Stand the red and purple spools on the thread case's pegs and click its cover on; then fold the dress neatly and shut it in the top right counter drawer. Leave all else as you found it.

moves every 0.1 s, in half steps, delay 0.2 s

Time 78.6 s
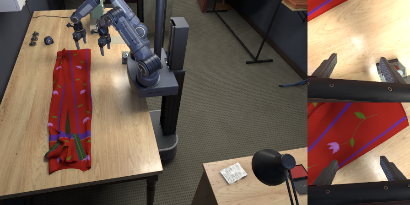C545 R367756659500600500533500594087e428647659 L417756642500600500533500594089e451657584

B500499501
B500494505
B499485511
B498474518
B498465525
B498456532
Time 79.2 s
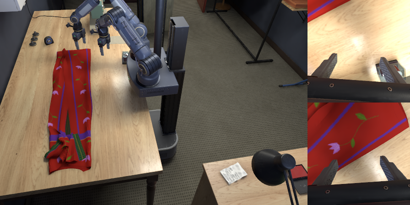C545 R366756659500600500532500595087e427647661 L416756642500600500531500595089e451657586

B498450536
B498444541
B498439545
B498436547
B499432549
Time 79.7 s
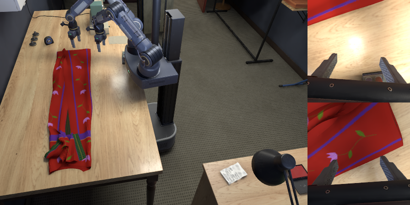C545 R354756666500600500519500598087e414647674 L406756656500600500519500598089e448657604

B499432550
B498433550
B498435548
B498438544
B498444541
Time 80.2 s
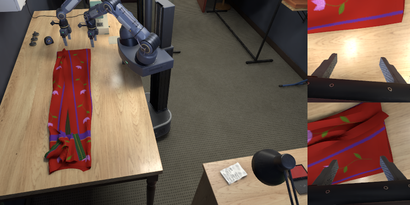C545 R336756672500600500501500600087e393647691 L388756671500600500501500600089e439657628

B498450537
B498458531
B498466525
B499474519
B499484511
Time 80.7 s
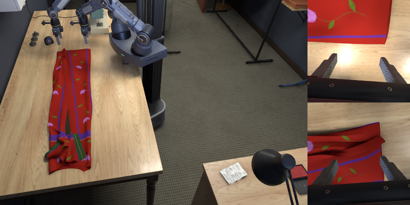C545 R320756675500600500486500599087e374647702 L372756682500600500486500599089e429656646

hold
hold
hold
hold
hold
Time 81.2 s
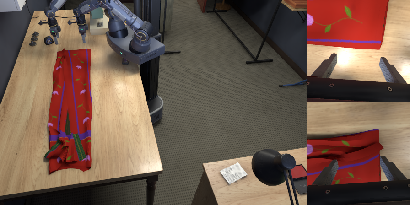C545 R316756675500600500482500598087e369647705 L368756684500600500482500598089e426656650

hold
R503498499
hold
hold
hold
R495522511497500501500 L498522514499500502500
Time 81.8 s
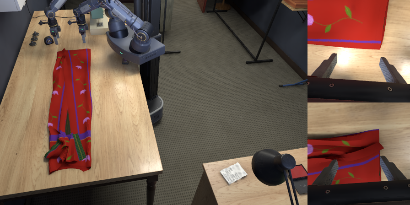C545 R316756675500600500482500598087e369647705 L368756684500600500482500598089e426657651

R486546520495500502500 L495548529496500503500
R477566529495500502500 L492568540495500502500
R476574531492500503500 L490574544495500502500
R480574528492500503500 L491576542496500503500
R483570525494498504500 L492574534496498503500
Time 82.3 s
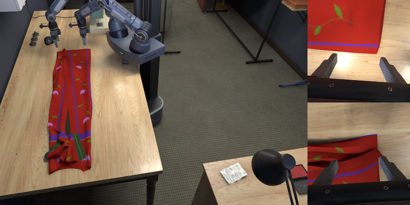C545 R312768680499600496482503598087e364652706 L366768691499600497482503598089e423664657

R489566514 L497568521496498503500
R497562507 L500562509
R502548501 L502548501
R503532499 L503534499
R503522499 L502524501
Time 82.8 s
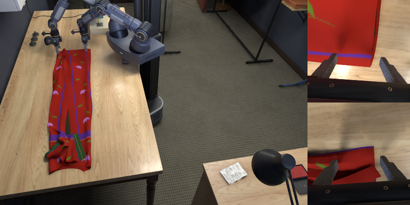C545 R308787684498600493481507598087e354665708 L364787697498600494481506598089e418679667

R503518499 L503518499
R502510501 L503508499
L503502499
hold
hold
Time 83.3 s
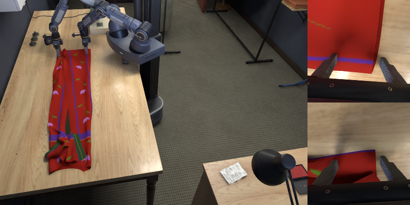C545 R308792684498600493481507598087e352670707 L364792697498600494481505598089e417684668

R503506499 L502506501
R503510499498500499495 L503512499500502500495
R504510495 L504512495
R505510489 L505512489498500499500
R506510483 L507510486496500498500
R508510479492500498500 L508510479494500499500
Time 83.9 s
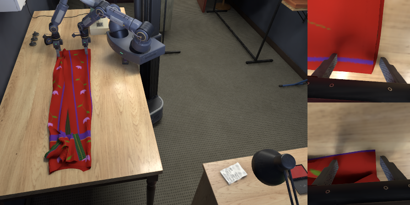C545 R308792684498600494482506598087e352670706 L364793697497600495482504598089e416684667

R509508471487500498495 L509510478492500498495
R509508467486500498500 L509510473
R510508465486500498495 L509512471490500497495
R510510465483500498500 L509512469488500497500
R510510465479500497495 L509512469484500497495
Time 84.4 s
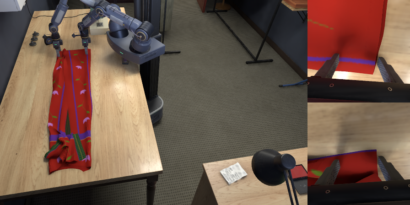C545 R308792683498600493482506598077e352670705 L364792695497600494482505598077e416683667

R511510463476500495500 L509512467482500496500
R511512459471500495495 L508512466476500495495
R511514459468500493500 L508514464472500493500
R509516462474498494495 L509516469472500493495
L509518469476500495500
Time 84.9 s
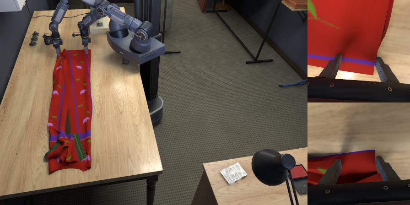C545 R309791681499598483482517597072e351671710 L365791693499599485482515597070e417684669

R510520460484500497495 L508520470482500496495
L508522470
R509520467486498498495 L507522472488500497495
hold
R509520467486498498495 L507522472488500497495
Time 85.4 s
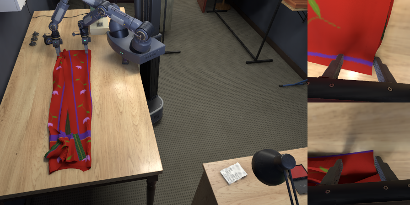C545 R309791680500598479483521596064e351671714 L365791692500598478482522596060e418686673

hold
R510518469486500498495 L505520476488500497495
hold
R510518469486500498495 L505520476489500499495
hold
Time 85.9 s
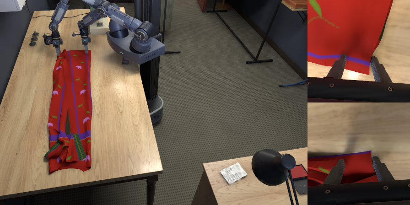C545 R309791680500598479483521596058e351672714 L365791692501597477482522596052e418687672

R509518473487498498495 L505520476490500497495
hold
R508518470488500497495 L506518478490500497495
hold
R509518473489500499495 L505518480492500498495
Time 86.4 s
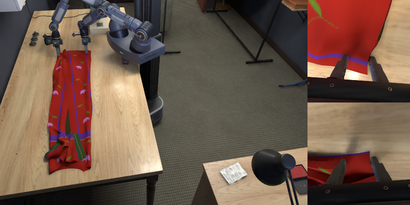C545 R309791679500597477482522596048e351672715 L365791691501597477482523596040e418687673

R499500497500500500500 L499500497500500500500
R500500496501500498495 L499500497500500500495
R500500500497500501495
R504498502496500500495 L504498502497500501495
R502498501496500500495
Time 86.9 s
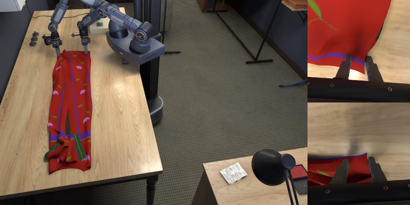C545 R309791679501598480482520596039e351672713 L365792690501597477482522596030e418687672

R502498501497500501495 L503498499500500500495
R503498499
R504498497500500500495 L503500499500500500495
R503498499
R503498499500500500495 L503500499500500500495
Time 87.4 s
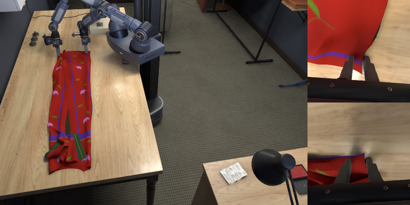C545 R309791679501597477482522596026e350672715 L365791691501597477482523596016e418687673

hold
R501498498500500500495 L503500499500500500497
hold
R502500501500500500495 L502504501500500500497
hold
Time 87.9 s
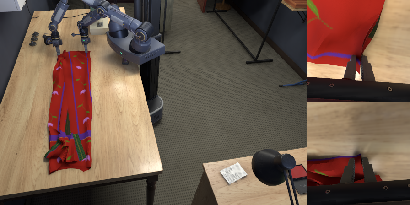C545 R309791679501597478482522596016e350672715 L365791691501597477482523596010e418687673

R503500499500500500497 L504506500
R503498499 L504506500502500501497
R504500502500500500497
R504500502
hold
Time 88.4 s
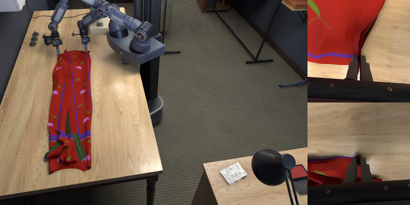C545 R309791679501597477482523596003e350672715 L365791691501597476482524596004e418687673

hold
R503502499502500501497
hold
hold
R502500501500500500505
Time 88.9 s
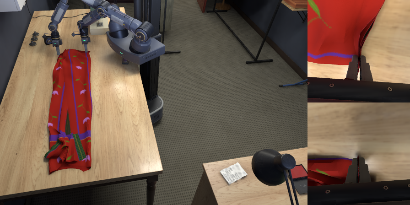C545 R309791679501597478482522596002e350672715 L365791691501597476482524596004e418687673

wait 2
R503484495505502503500 L504488495508500502500
R503464490512502503500 L505470489514500502500
R504452487513500504500 L508456484518500504500
R505450485513500504500 L507448486518500504500
R503456488512500503500 L506454487516500503500
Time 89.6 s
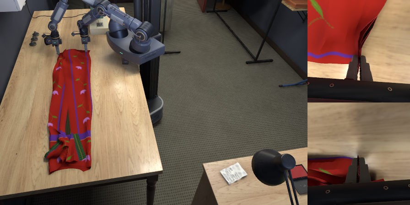C545 R309788678500598481483518597002e352668712 L365788690500598481482519597004e418682670

R503466490511500501500 L504464491513500502500
R503480495506500501500 L503480495
R503492499 L503492499502500501500
R502498501
hold
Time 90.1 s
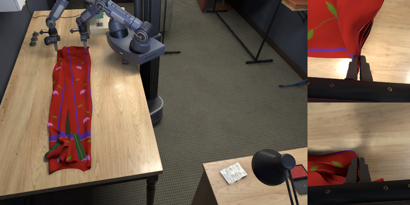C545 R309778675498600491483508598002e357661704 L366778687498600494482506598004e420670660

hold
R503476479499500502500 L506476478
R506452461500500504500 L510454456
R507436444499500506500 L512438439
R508436437499500506500 L516440434
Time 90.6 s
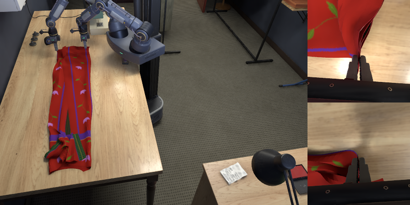C545 R309776674498600491482509598002e358660704 L366776686497600494482506598004e421668659

R508438428498500508500 L515442427
R512448424499500506500 L517450424
R513452418499500506500 L520454417
R516460417499500506500 L521462415
R518468413498500508500 L520468412
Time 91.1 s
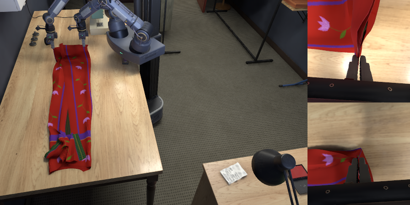C545 R311760656491599490482508598002e366652696 L369761667497600494482505598004e428653645

R518474413499500506500 L520474412
R514480425499500506500 L519482425498500499500
R513486442 L516488443
R508492470 L509494471
R504496491 L504498491
